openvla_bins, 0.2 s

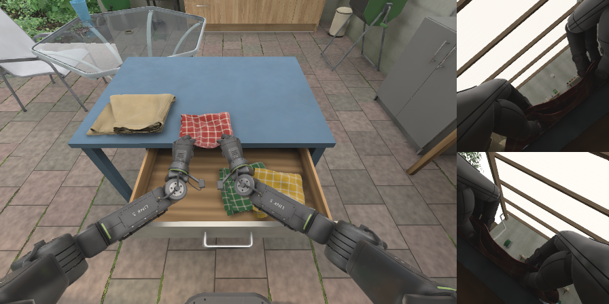R -27 -37 720, -33 -33 88, -17 -90 -40, 0, tips 13 30 106, 21 42 105, 3 43 106, -11 39 103, -23 40 92. L -128 -36 721, 11 -38 92, -5 92 39, 0, tips 12 -31 105, 16 -43 106, 2 -42 106, -11 -39 103, -23 -40 92. Base. Head 0 50. Camera 1338, 0 -64 -77

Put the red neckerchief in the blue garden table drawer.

131 128 127 127 129 128 0 128 129 127 128 128 128 128 128 128 128 128 128 128 128 128 131 128 127 126 127 129 0 128 128 128 128 128 128 128 128 128 128 128 128 128 128 128 128 128 128 128 128
